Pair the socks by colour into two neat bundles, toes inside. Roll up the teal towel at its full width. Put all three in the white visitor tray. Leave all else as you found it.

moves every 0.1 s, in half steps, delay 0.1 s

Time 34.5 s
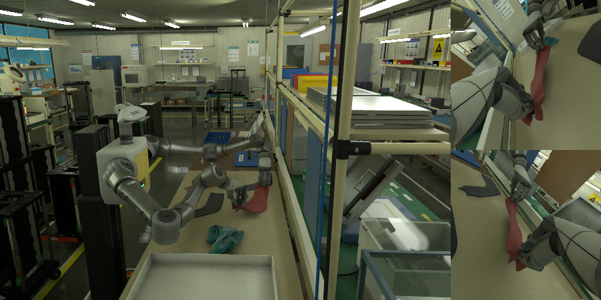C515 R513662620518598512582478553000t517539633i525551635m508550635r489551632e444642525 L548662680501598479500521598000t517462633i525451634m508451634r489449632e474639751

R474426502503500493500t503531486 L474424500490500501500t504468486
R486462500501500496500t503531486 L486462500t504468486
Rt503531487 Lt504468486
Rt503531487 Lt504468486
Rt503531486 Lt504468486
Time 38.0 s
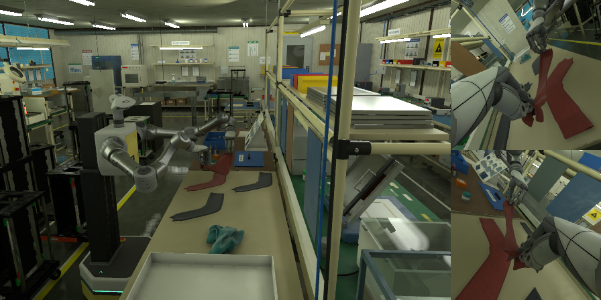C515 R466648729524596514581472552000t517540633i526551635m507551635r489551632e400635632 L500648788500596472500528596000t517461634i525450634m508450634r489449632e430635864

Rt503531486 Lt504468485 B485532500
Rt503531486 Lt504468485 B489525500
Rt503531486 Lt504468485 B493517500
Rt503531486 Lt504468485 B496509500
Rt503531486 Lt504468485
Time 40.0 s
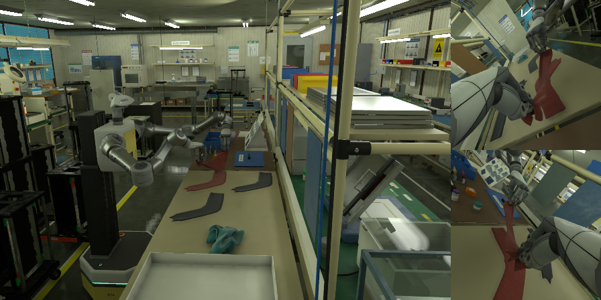C515 R461648740524596514581472552000t517540633i526551635m507551635r489551632e393634642 L495648799500596472500528596000t517461634i525450634m508450634r489449632e426635874

R505500394t503531486 L509498396t504468485
R505510410t503531486 L508508412500502498500t504468485
R502522433500502500500t503531486 L507522434t504468485
R503542461t503531486 L505542463t504468485
R500558486498502502500t503531486 L500558488t504468485
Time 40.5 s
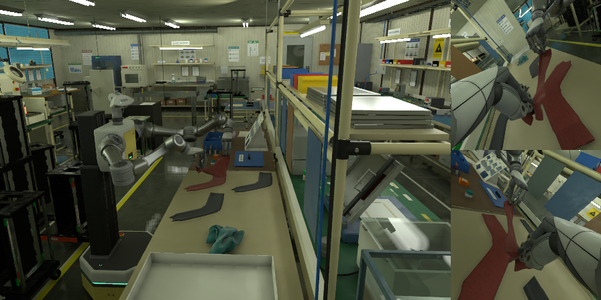C515 R462650715524596515581472551000t517540633i526551635m507551635r489551632e374628629 L498650775499596473502527596000t517461634i525450634m508450634r489449632e432635858

R496566503497500505500t503531486 L496568501502500500500t504468485e494530499
R493564507497500505500t503531486 L493564505506500499500t504468485
R485556510495500507500t503531486 L485556508508500499500t504468485
R477550511495500507500t503531486 L478550513510500499500t504468485
R474544516493500509500t503531486 L472544518510500499500t504468485
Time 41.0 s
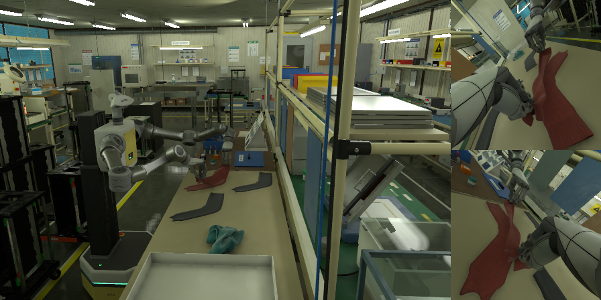C515 R461666714520597513583476551000t517540633i526551635m507551635r489551632e372636629 L497666774499597476502524597000t517461634i525450634m508450634r489449632e430642857

R470540518493500509500t503531486 L470538518510500501500t504468485
R470534516493500509500t503531486 L470536518512500500500t504468485
R470532514494500511500t503531486 L473532520512500500500t504468485
R470530514494500511500t503531486 L472530518512500500500t504468485
R472526514493500509500t503531486 L474526518510500501500t504468485
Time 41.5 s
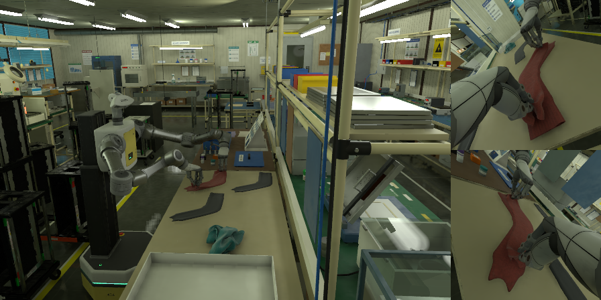C515 R454677717512599507584486552000t517540633i526551635m507551635r489551632e372641631 L490677778500599486502514599000t517461634i525450634m508450634r489449632e427647863

R481516509t503531486 L484516512t504468485
R493504505498500502500t503531486 L493504505502500500500t504468485
R498500502t503531486 Lt504468485
Rt503531486 L498502500t504468485
Rt503531486 Lt504468485
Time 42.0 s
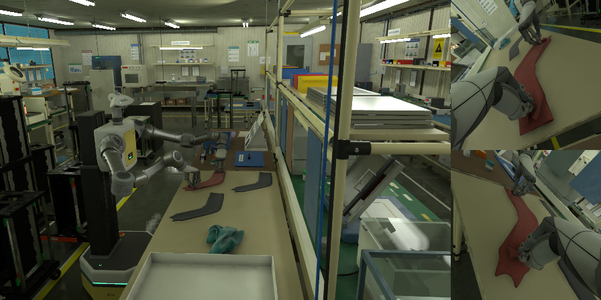C515 R450681719507600504585491552000t517540633i526551635m507551635r489551632e374643632 L487681781500600491502509600000t517461634i525450634m508450634r489449632e426648866

Rt503531486 Lt504468485
Rt503531486 Lt504468485
Rt503531486 Lt504468485
Rt503531486 Lt504468485
R494500499t503526488i495485493m499494496r500503500 L499500506t503472488i496513494m498505497r500497500
R485500494t500509496i499502500m500508500r500508500 L498500516502500500500t500490495i500496500m499492500r500492500
R480498489500500502500t498489500i501521501m500523500r500528502 L497500525t498510500i502480502m501476501r500472502
R478498487498500502500t497480501i501524501m500527501r500530502 L498496529502500500500t497518501i502471502m500472503r500470502
R482496490498500502500t496475502i500523500m499524500r500521500 L500476528t496522501i500473499m499478500r500479500
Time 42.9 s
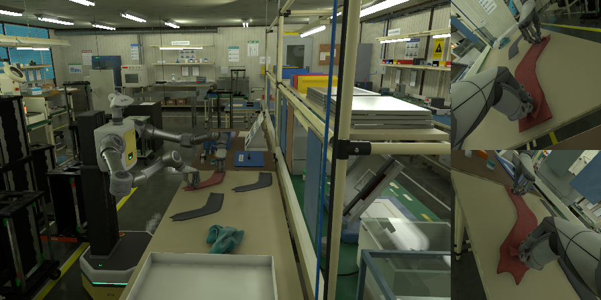C515 R448681718507600504585492552001t517542632i525558636m507559635r489561632e371642630 L487681783500600492502508600001t517460632i525445636m507442634r489439632e425648868

R489492495t498487501i498515499r500507498 L500448530t498513501i498478497m498488500r500493498
R496486501i499506499m500504499r500500498 L498424531t499504500i499493499m499496499
R498484502t500501500m500499500 L499410533498500500500i500499500
R500484502498500502500 L499406533t500499500i501503501e506448515
R500486502 L499406533e506446513
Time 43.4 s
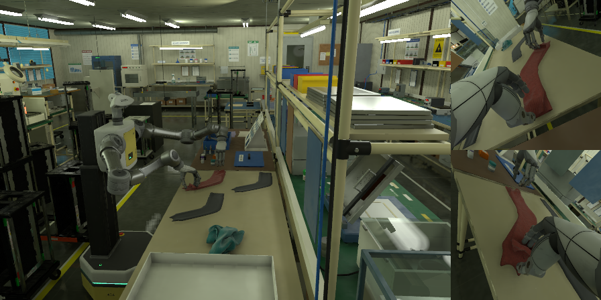C515 R446678716506600504585493553045t514520634i525581635m506581635r489581631e370638629 L487665792500600492502508600045t514480634i525417635m506419635r489418632e425639874

R500488502 L497426525e505458507
L498462514498500502500e504482499
Le503494495
hold
hold
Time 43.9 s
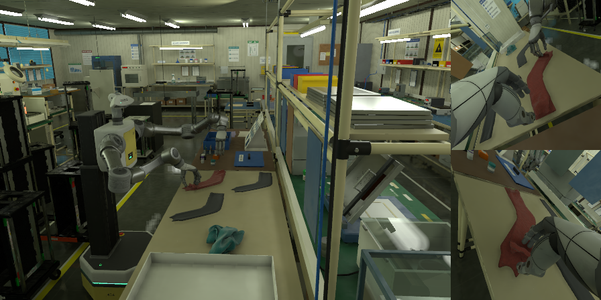C515 R446677716505600503585494553044t514521634i525581635m506581635r489581631e371637629 L487653796500600491502509600044t514479634i525419635m506419635r489418631e426633875

hold
R497512510t500502500i500499500m500499500r500498500 L491490538502494500500
R499526518t501505500i500495500m500495500r500495500 L485480575504488499500
R499526520 L481474594504484499500
R500518516500500498500t501504500i500495500m500495500r500495500 L481472594504484499500
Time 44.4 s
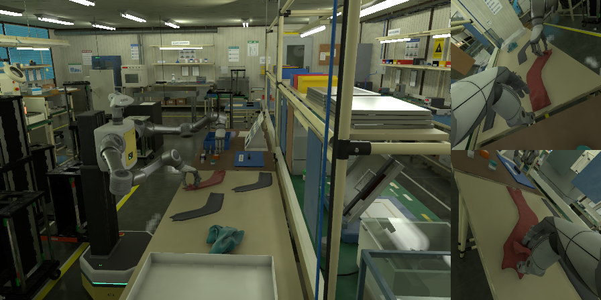C515 R446681719505600503585494553039t514523634i525578635m506578635r489578631e372640630 L486650806500600493497507600044t514479634i525419635m506419635r489418631e423632881

R501510510t501504500i500495500m500495500r500495500 L481474592504484501500
R503506504i500496500m500496500r500495500 L483474589504484501500
R505506503502500498500i500495500m500495500r500495500 L483476591504484501500
R505506503t501504500i500495500m500495500r500495500 L483476591504484501500
R504506501502500498500i500495500m500496500r500495500 L483476591504484501500
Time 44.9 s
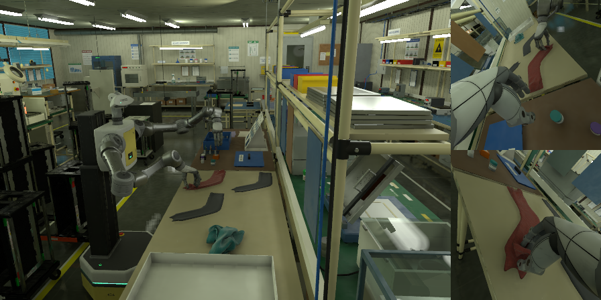C515 R447681721506600504585493552027t515527634i525570635m506570635r489570631e374643632 L481643832501600497480503598044t514479634i525419635m506419635r489418631e410627900

R504506501502500498500t501504500i500495500m500496500r500495500 L483474589504484501500e458470544
R502506502503500495500t501504500i500495500m500496500r500495500 L483474589504484501500
R502506502t501504500i500495500m500496500r500495500 L484476583504486501500
R502506502503500495500t501504500i500495500m500496500r500495500 L489484552502490502500
R504508501503500493500t501504500i500495500m500496500r500495500 L495494519
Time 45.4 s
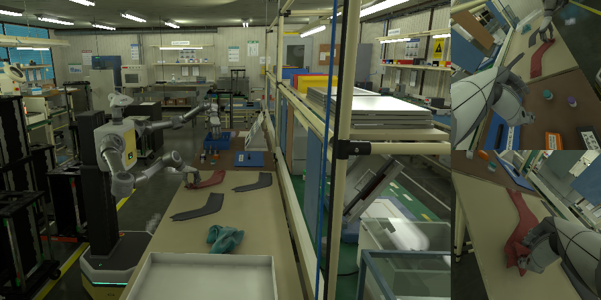C515 R448681721509599505585490552016t515531634i525563636m506563635r489562631e373645632 L477638853501600499468501595044t514479634i525419635m506419635r489418631e399621910

R504508501505500493500t501504500i500495500m500496500r500495500
R502506500505500493500t501504501i500494500m501496501r500495500
R502506500t501503501i500494500m500496501r500495500 L500498498
R502506500t501504500i500494499m500495500r500495500
R502500502t501506500i500494499m500494500r500495500
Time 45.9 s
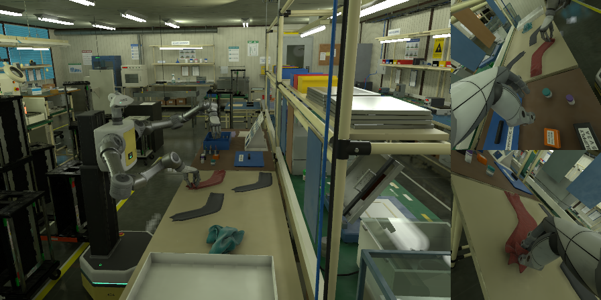C515 R449681722513599508584485552005t516536635i525556636m506558636r489555632e372647632 L477638853500600500468500595044t514479634i525419635m506419635r489418631e399621910

R505492503499500504500t501504500m500494500
R513470508494500511500t501508498i498496498m500497498
R520448513488500518500t503523492i496488495m499493496
R525444517483500523500t504535485i494482491m499489493
R527454520482500527500t505537483i494479490m499487493
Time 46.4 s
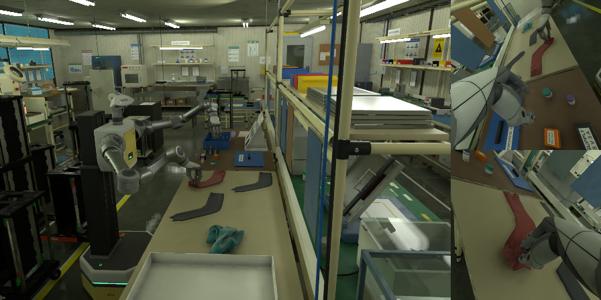C515 R453675724503600502585496553001t516537635i525554636m506556636r489551632e380641635 L477638853500600500468500595044t514479634i525419635m506419635r489418631e399621910

R531470522480500531500t505537483
R534482523480500531500t505536483i493481491
R536490525480500531500t505536483m500488494
R536496525478500531500t505537483i493480490
R536504525478500531500t505537483
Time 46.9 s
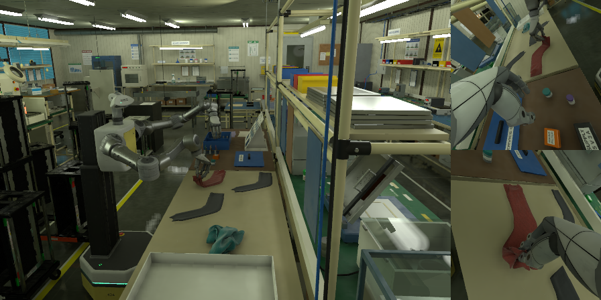C515 R460669729475596485581529551000t516538635i525554636m505555636r489551632e402630649 L477638853500600500468500595044t514479634i525419635m506419635r489418631e399621910

R536512525478500531500t505537483
R536522525478500531500t505536483
R538530525478500531500t505536483
R538538523480500531500t505536483
R533538521482500527500t505537483
